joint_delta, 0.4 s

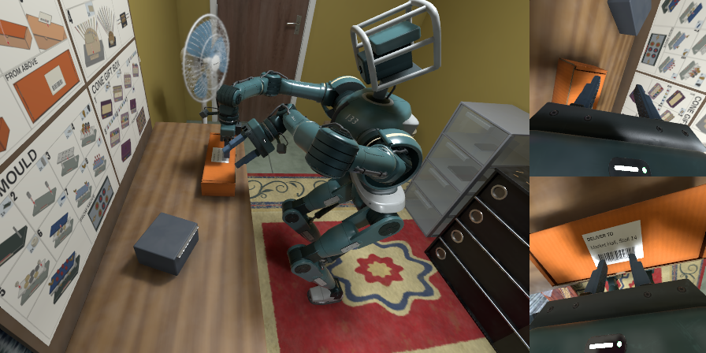R joints 93 10 -82 72 90 -97 -117, 514 -2 80, 1 2 -100, 0 -100 -2, 39. L joints 118 31 -108 125 56 -95 17, 491 144 161, 77 29 -57, 56 10 82, 60. Torso joints 252. Base. Camera 485 792 634, -12 -76 -64, -99 6 11

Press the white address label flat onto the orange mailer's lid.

R500500500500500500500515 B500500500
